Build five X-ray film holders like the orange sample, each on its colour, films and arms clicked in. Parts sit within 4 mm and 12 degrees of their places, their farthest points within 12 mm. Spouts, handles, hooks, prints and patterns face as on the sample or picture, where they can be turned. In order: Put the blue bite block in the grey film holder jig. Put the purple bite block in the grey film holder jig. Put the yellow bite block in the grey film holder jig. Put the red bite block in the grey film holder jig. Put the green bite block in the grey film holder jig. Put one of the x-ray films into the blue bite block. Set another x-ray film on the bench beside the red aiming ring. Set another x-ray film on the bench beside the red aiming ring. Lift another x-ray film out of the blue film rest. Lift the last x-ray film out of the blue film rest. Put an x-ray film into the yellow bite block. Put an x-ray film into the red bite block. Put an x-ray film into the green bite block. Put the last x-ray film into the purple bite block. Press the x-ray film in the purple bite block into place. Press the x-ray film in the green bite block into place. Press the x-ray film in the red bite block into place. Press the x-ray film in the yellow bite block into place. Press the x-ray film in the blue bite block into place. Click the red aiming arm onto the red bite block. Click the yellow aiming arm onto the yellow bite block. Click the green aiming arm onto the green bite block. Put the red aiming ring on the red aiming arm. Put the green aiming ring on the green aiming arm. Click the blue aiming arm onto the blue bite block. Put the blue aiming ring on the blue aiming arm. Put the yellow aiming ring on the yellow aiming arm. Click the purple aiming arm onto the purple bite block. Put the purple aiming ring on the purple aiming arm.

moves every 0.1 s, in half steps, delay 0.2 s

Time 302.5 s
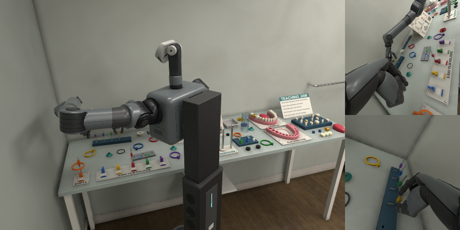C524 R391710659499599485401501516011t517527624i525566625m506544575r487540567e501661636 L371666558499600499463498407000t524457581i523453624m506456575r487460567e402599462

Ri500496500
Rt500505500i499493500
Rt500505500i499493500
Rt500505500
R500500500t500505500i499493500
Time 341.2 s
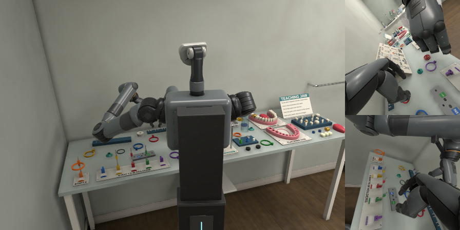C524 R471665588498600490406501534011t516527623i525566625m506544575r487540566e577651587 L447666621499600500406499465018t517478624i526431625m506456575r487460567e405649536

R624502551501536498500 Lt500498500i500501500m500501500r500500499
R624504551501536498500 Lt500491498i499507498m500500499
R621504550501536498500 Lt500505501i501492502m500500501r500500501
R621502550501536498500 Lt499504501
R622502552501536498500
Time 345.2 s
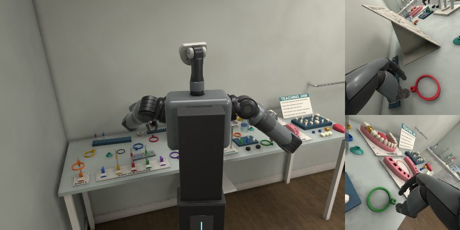C524 R661717623501600502578498563011t516527623i525566625m506544575r487540566e635662516 L450716670501600501413502451013t516474624i525433625m506456575r487460567e434654574

R500498500
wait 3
L498514499500498500500
L497530497
L497540497
L498540499
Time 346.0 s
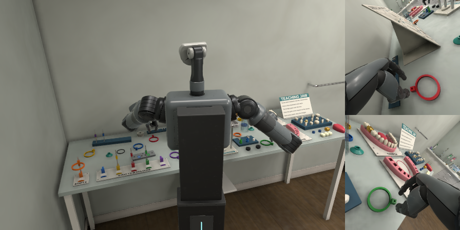C524 R661717623501600502578498563011t516527623i525566625m506544575r487540566e635662516 L449717670501600501413502451013t516474624i525433625m506456575r487460567e434655574

L500532500
L502522499
hold
L500502500
hold
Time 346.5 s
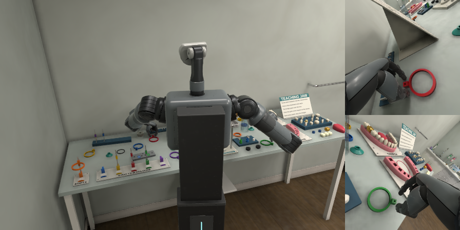C524 R661717623501600502578498563011t516527623i525566625m506544575r487540566e635662516 L449726670501600501413502450013t516474624i525433625m506456575r487460567e438655576

hold
Lt501500500
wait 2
Lt500494500i499505500
Lt500495500
Lt500495500i500506500
Lt500495500i500506500
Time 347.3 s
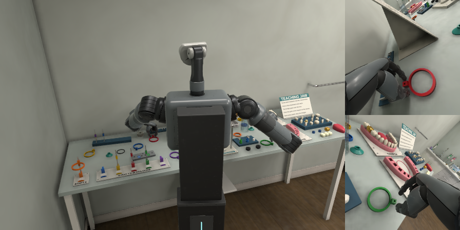C524 R661717623501600502578498563011t516527623i525566625m506544575r487540566e635662516 L449726670501600501413501450010t517472624i525435625m506456575r487460567e438655576

Li500506500
Lt500495500i500506500
Lt500499499i500502499
Lt501489496i499511495m500500499r500500499
Lt502479492i498521490m500500497r500500497
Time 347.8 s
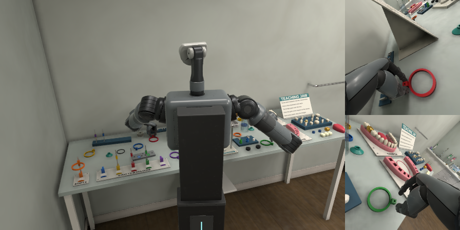C524 R661717623501600502578498563011t516527623i525566625m506544575r487540566e635662516 L449726670501600501413501450002t517467624i524442626m506456575r487460567e438655576

Lt504472488i498527486
Lm500500497r500500497
Lm500500497r500500497
Lt509474490m500500497r500500497
Lm500500497r500500497
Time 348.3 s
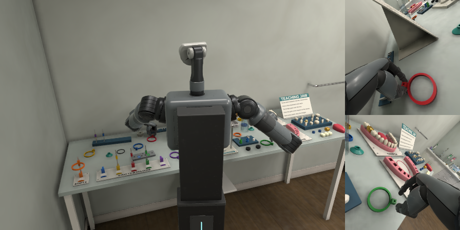C524 R661717623501600502578498563011t516527623i525566625m506544575r487540566e635662516 L449727670501600501413501450000t513465622i524445624m506456572r487460564e438655576

hold
L500492500t510475490m500500497r500499497
L500480500
L498464499
L497448497t511475489m500500497r500499498
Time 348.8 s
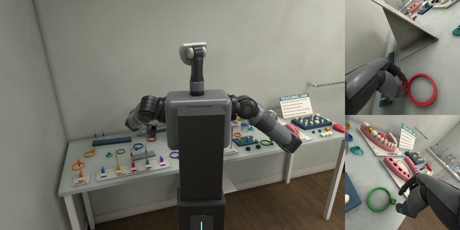C524 R661717623501600502578498563011t516527623i525566625m506544575r487540566e635662516 L449725670501600501413501450000t512464622i524445624m506456567r487459559e438655576

L497434488500498500500
L495420481
L492408469498498501500
L489400459498496501500
L488406447500494500500
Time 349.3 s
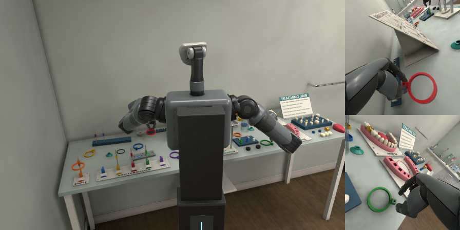C524 R661717623501600502578498563011t516527623i525566625m506544575r487540566e635662516 L449708667501600501414501449000t514464622i524444624m506456564r487458556e430656570

L484418434499492498500
L480438418498490499500
L476462405498488499500
L473480393498488499500
L471492386497486497500
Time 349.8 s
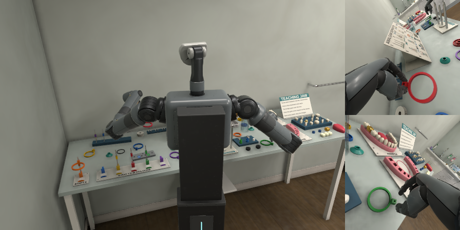C524 R661717623501600502578498563011t516527623i525566625m506544575r487540566e635662516 L445686649501600501418501443000t514465622i524444624m506456564r487458556e415655554

L470500382497486497500t511474489i498526486m500499500r500499500
L469502380498486499500
L468502382498486499500
L470502382498486499500
L470502382498486499500
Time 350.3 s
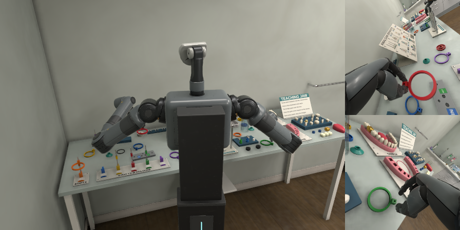C524 R661717623501600502578498563011t516527623i525566625m506544575r487540566e635662516 L437684618502600501426502433000t516465623i524444624m506455564r486457556e407655521

L469504380498484499500
L469508388498486499500
L473514402498488499500
L479520425498490499500
L485520452
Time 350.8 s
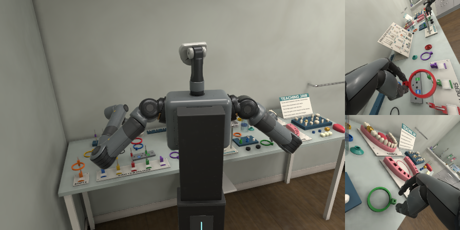C524 R661716623501600502578498563011t516527623i525566625m506544575r487540566e635662516 L430685587503600501435503424000t517465623i524444625m506455564r486457556e416654486

L491518474498498501500
L494514485498498501500
L495508491
L498504492
L499502496
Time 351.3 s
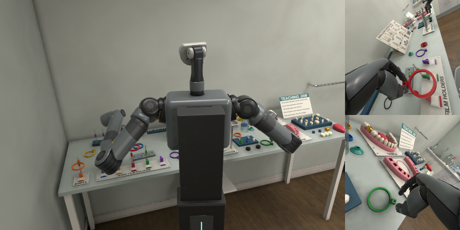C524 R661717623501600502578498563011t516527623i525566625m506544575r487540566e635662516 L427690577503600500438502422000t517465623i524444625m506455564r486457556e425653474

hold
hold
hold
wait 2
L501506502499518498500
L499512504498536499500
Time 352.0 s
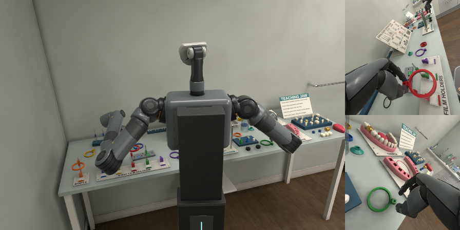C524 R661717623501600502578498563011t516527623i525566625m506544575r487540566e635662516 L427690576503600500438502421000t517465623i524444625m506455564r486457556e426653473

L498514507498538499500
L498514507498530499500
L501512502498518499500
L502510499
L502510499
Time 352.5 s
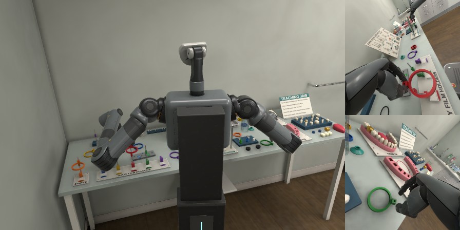C524 R661717623501600502578498563011t516527623i525566625m506544575r487540566e635662516 L427693578504600497421501439000t517465623i524444625m506455564r486457556e419652480

L499510498
hold
L498506501
hold
hold
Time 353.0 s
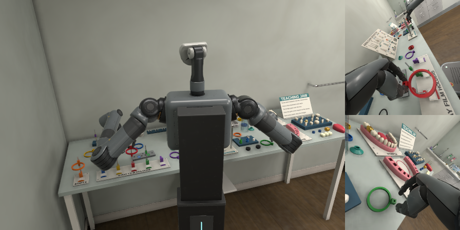C524 R661717623501600502578498563011t516527623i525566625m506544575r487540566e635662516 L427695577504600496419501442000t517465623i524444625m506455564r486457556e419652481

hold
L499512498
L499522498
L499528498502500499500
L499532498
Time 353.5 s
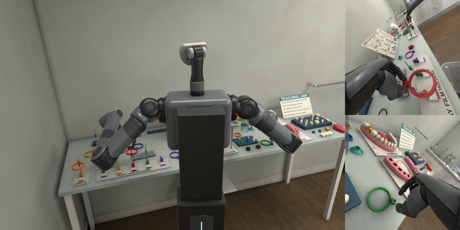C524 R661717623501600502578498563011t516527623i525566625m506544575r487540566e635662516 L427696577504600496419501442000t517465623i524444625m506455564r486457556e419653481

L498530499
L499528498
L500524500
L500518500
L499512498t507474489
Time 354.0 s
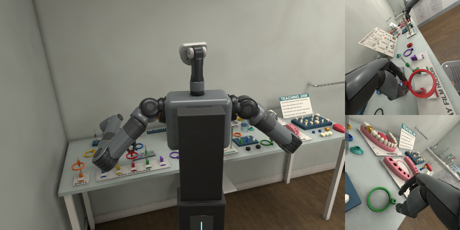C524 R661717623501600502578498563011t516527623i525566625m506544575r487540566e635662516 L427703577504600497419502442000t517465623i524444625m506455564r486457556e420654480

hold
L499506496
L499502496
hold
hold
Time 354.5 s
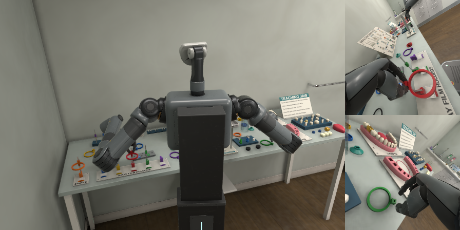C524 R661717623501600502578498563011t516527623i525566625m506544575r487540566e635662516 L427703577504600497419502442000t517465623i524444625m506455564r486457556e420654480

hold
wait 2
Lt504486495i499514494
Lt500501500i500501500
Li500499500
R500500500 Lt500501500i500498500
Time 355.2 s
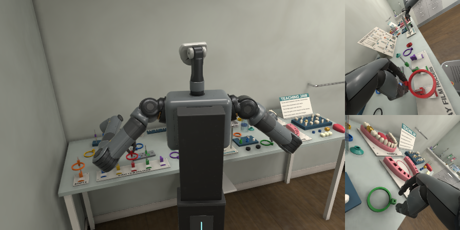C524 R661717623501600502578498563011t516527623i525566625m506544575r487540566e635662516 L427703577504600497419502442000t516465623i524444625m506455564r486457556e421654480

Lt501501500i500498500
Lt501502500i500498500
Lt501508500i501492500m500501504r500501504
Lm500501507r500501505
Lt500504500m500502508r500501505
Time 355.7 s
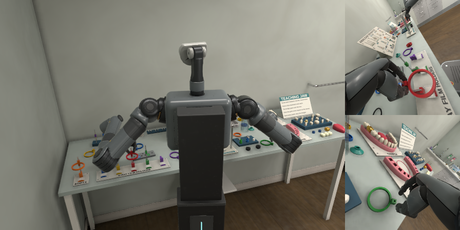C524 R661717623501600502578498563011t516527623i525566625m506544575r487540566e635662516 L427704576504600497419502442003t516468623i525441625m506455564r486457556e421654480

Li500498500m500500506r500501505
Lm500500504r500501505
Lm500499503r500501504
hold
hold
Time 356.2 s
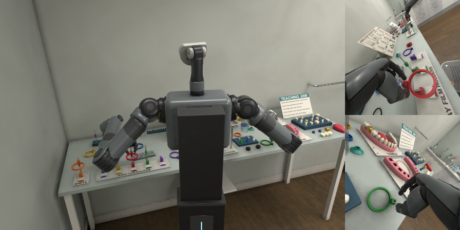C524 R661717623501600502578498563011t516527623i525566625m506544575r487540566e635662516 L427704576504600497419502442013t517474623i525433625m506457573r487459564e421654480

R501512502500502500500t500498500i500501500 Lr500500501
R501526504
R501532504502502499500
R501534504
R501528502
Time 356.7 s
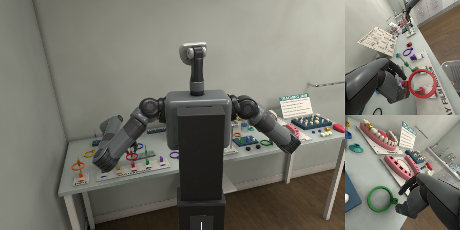C524 R661720624501600502578498562013t516526623i525567625m506544575r487540566e634663517 L427704576504600497419502442013t517474623i525433625m506456575r487460567e421654480

R500518500
R500508500
R500502500
hold
hold
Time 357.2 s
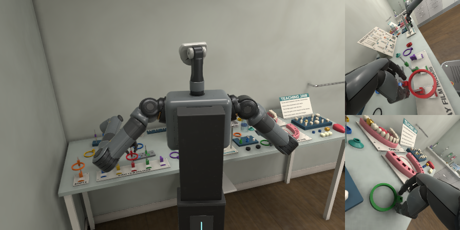C524 R661725624501600503579497562013t516525623i525567625m506544575r487540566e632665518 L427704576504600497419502442013t517474623i525433625m506456575r487459567e421654480

hold
Rt501504500i500496500
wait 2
Rt500503500i500496500
Ri500496500
Rt500502500i500496500
Rt500503500i500496500
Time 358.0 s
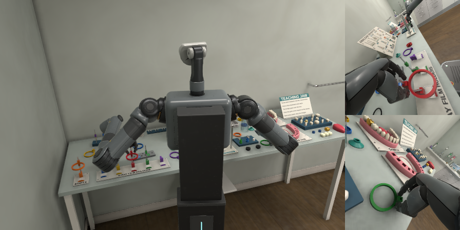C524 R661725624501600503579497562007t517530623i525563625m506544575r487540566e632665518 L427704576504600497419502442013t517474623i525433625m506456575r487459567e421654480

Ri500496500
Rt500503500i500496500
Rt500504499i499495498
Rt502514495i499486493m500500497r500500498
Rt503524490i498477488r500500497
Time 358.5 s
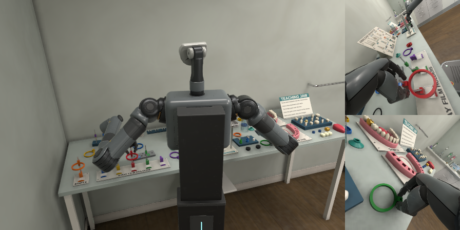C524 R661725624501600503579497562002t517532623i524558625m506544575r487540566e632665518 L427704576504600497419502442013t517474623i525433625m506456575r487459567e421654480

Rt504526489i498476487m500500497
Rm500500497r500500497
Ri498476488m500500497r500500497
Rt508523491m500500497
Rm500500497r500500497
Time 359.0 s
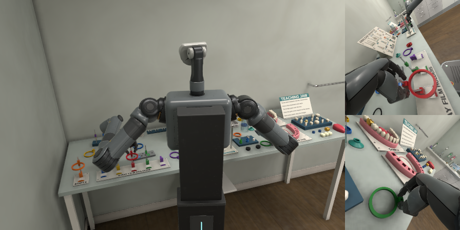C524 R661725624501600503579497562000t514535622i524556624m506544572r487540564e632665518 L427704576504600497419502442013t517474623i525433625m506456575r487459567e421654480

L500484500
Ri498476487m500500497r500501497 L498456499
L501444502
Rt509524490m500500497r500501498 L505450509
L511456526501500502500
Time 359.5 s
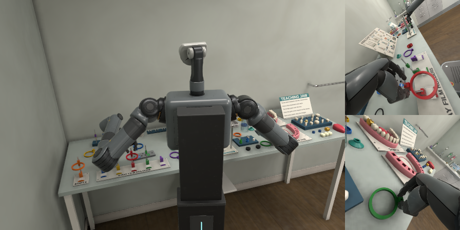C524 R661725624501600503579497562000t513535622i524555624m506544567r487541559e632665518 L427699576504600497419502442013t517474623i525433625m506456575r487459567e420653480

L520452544
R500492500t509524490m500501499r500501499 L530448564501500502500
R500478500 L539448583
R498460501 L544448594502500501500
R494442500e519478493 L547448597503500503500
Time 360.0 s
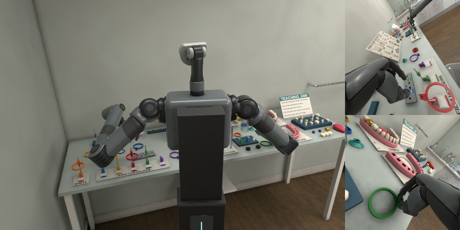C524 R661725624501600503579497562000t514535622i524555624m506544564r487542557e632665518 L431685586503600498419501442013t517474623i525433625m506456575r487459567e414652488

R487424497501498502500 L547450595503500503500
R478408496501494502500 L544452592503500503500
R467396492498490501500t510524490 L537460575
R456388491498486501500 L527472553
R449380489500484500500e523464492 L517482533
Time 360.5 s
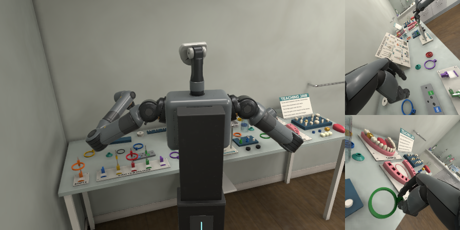C524 R658707624501600504577497563000t514535622i524555624m506545563r486543556e636660515 L444672611500600499419499442013t517474623i525433625m506456575r487459567e403648517

R447378488500484500500e522464498 L510488520
R443386489498482501500e519470507 L506492513502500501500
R434400493499480502500e514478515 L505496509
R418422497501474502500e511484518 L504498505
R401448502500468500500e508488523
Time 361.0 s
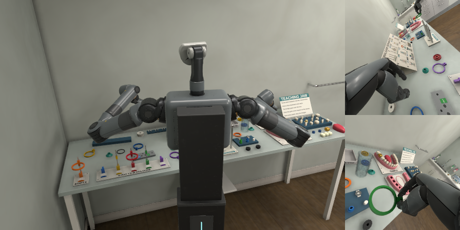C524 R645676621501600504567497574000t516534622i524556624m506545563r486543556e642651513 L448666621499600500419499442013t517474623i525433625m506456575r487459567e402645528

R387470504498464501500e507492527
R377488505499462502500e503494534
R371498506501460502500e502496539
R368500509501458502500
R368498509501458502500
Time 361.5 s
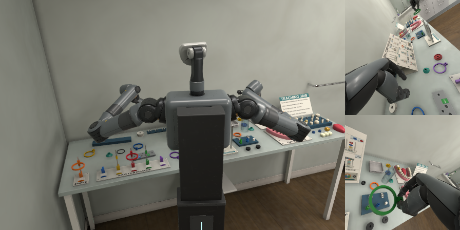C524 R617663621500600503543497590000t516534622i524556624m506545563r486543556e644648520 L448666621499600500419499442013t517474623i525433625m506456575r487459567e402645529

R370498509501458502500
R369500507501458504500
R367500507499458504500
R366498503499458502500
R368498497501458502500
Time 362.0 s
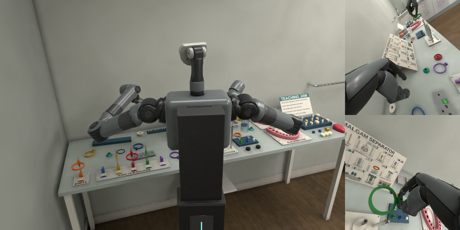C524 R581663623498600503505497600000t516534622i524556624m506545563r486543556e642648537 L449666621499600500419499442013t517474623i525433625m506456575r487459567e402645529

R371500483501460504500
R374500470501464502500
R375498459501466502500
R375498453499464502500
R377500451499464502500
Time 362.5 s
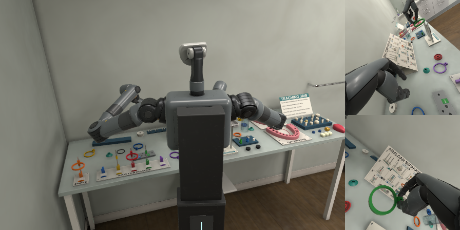C524 R546663620497600502468497595000t516534622i524556624m506545563r486543556e631652558 L449666622499600500419499442013t517474623i525433625m506456575r487459567e402645529

R377500451501466502500
R377500451501466502500t509525490
R379498450499466502500
R379498450499466502500
R379500450499466502500 L500500500
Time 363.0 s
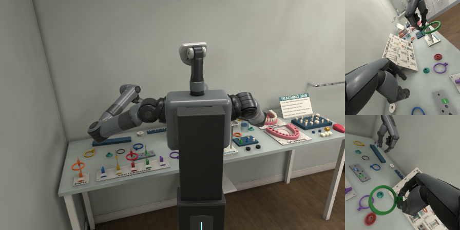C524 R512663607496600501439497579000t516534622i524556624m506545563r486543556e611655575 L449666621499600500419499442013t517474623i525433625m506456575r487459567e402645529

R379500450499466502500
R377498453501468502500
R384504453501468502500e409474525
R393516457499470502500e426456526
R408532467499474502500e442468514
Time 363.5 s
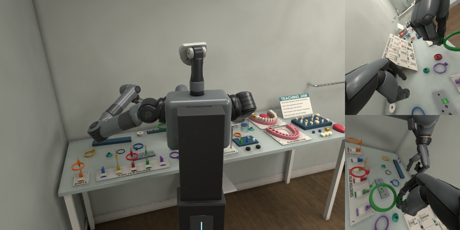C524 R479663594497600499418498557000t518534623i524556624m506545563r486543556e584652586 L449666622499600500419499442013t517474623i525433625m506456575r487459567e402645529

R428552478499480502500e453498496
R444568486499484502500e466514489
R454578492499488502500
R466572497499490502500
R479552498
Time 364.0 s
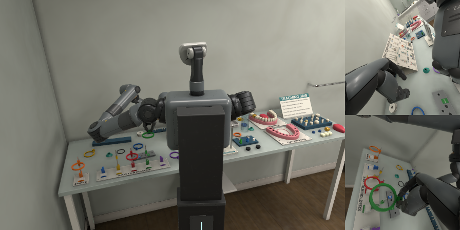C524 R456674585497600497407499536000t518534623i524556624m506545563r486543556e568647588 L448666621499600500419499442013t517474623i525433625m506456575r487459567e402645529

R487534499501498502500
R492522500501498502500
R496514499501498502500
R498508501t506526489
hold
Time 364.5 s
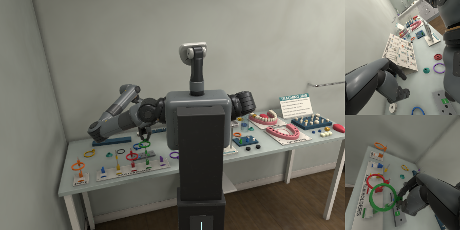C524 R450687584497600497405498531000t518534623i524556624m506545563r486543556e564651585 L448666622499600500419499442013t517474623i525433625m506456575r487459567e402645529

hold
hold
R500500500
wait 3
R499504498500488500500
R499508496499476498500
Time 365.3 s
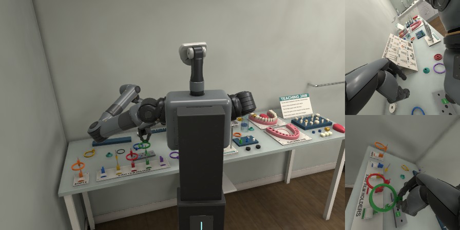C524 R449688584496600497405497531000t518534623i524556624m506545563r486543556e564651585 L448666622499600500419499442013t517474623i525433625m506456575r487459567e402645529

R497510497498470499500
R497512497498470499500
R499514496499478498500
R499512498499488498500
R499510498500494500500
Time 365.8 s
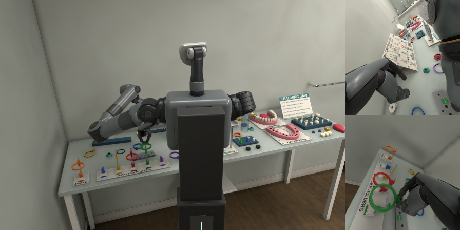C524 R449690583498600496401499511000t518534623i524556624m506545563r486543556e564649586 L448666622499600500419499442013t517474623i525433625m506456575r487459567e402645529

R501510498
R502510499
R500508500
R500508500
hold
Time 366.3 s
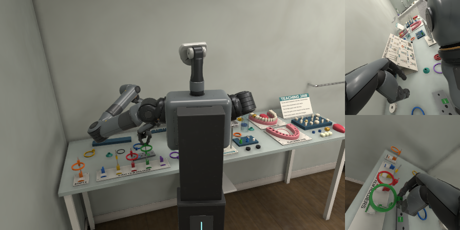C524 R449693583499600496400499504000t518534623i524556624m506545563r486543556e564649586 L449666621499600500419499442013t517474623i525433625m506456575r487459567e402645529

Rt505526489
hold
hold
R502514501
R502524499498500499500
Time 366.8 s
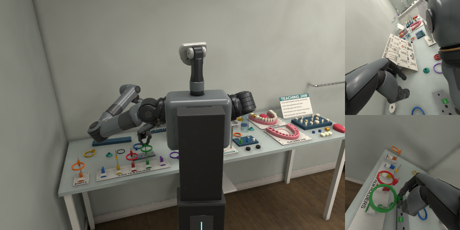C524 R449694583499600496400499504000t517534623i524556624m506545563r486543556e563649586 L448666621499600500419499442013t517474623i525433625m506456575r487459567e402645529

R502532499
R500534500
R500532500
R502528499
R502524499500498500500
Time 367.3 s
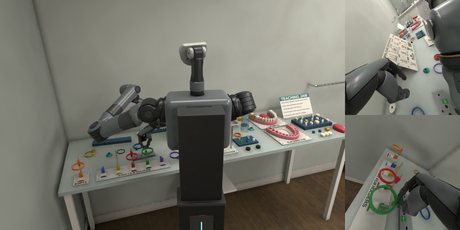C524 R449699582499600495400499504000t516534622i524555624m506545563r486543556e563651585 L449666621499600500419499442013t517474623i525433625m506456575r487459567e402645529

R502520499
hold
R502510499
R501506498
R501502498
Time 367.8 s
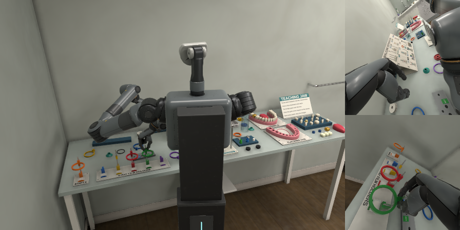C524 R449702582499600495400499503000t516534622i524555624m506545563r486543556e563652584 L449666621499600500419499442013t517474623i525433625m506456575r487459567e402645529

R502500499
hold
Rt508525489
hold
hold
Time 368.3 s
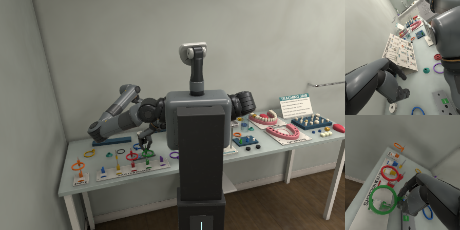C524 R449702582499600495400499503000t516534622i524555624m506545563r486543556e564652584 L448666622499600500419499442013t517474623i525433625m506456575r487459567e402645529

R500502500498518501500
R500502500498532501500
R501502498500524500500
hold
hold
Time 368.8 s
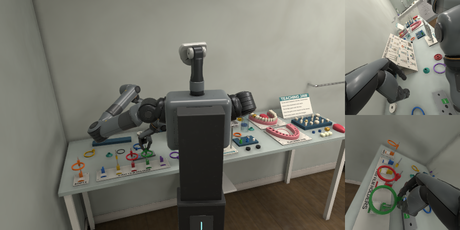C524 R449702582498600494402499517000t516534622i524556624m506545563r486543556e564654583 L448666622499600500419499442013t517474623i525433625m506456575r487459567e402645529

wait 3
Rt507520493i499482491
Rt502507498i499494497
Rt500499500i500501500
Rt500499500i500501500
Rt500498500i500501500
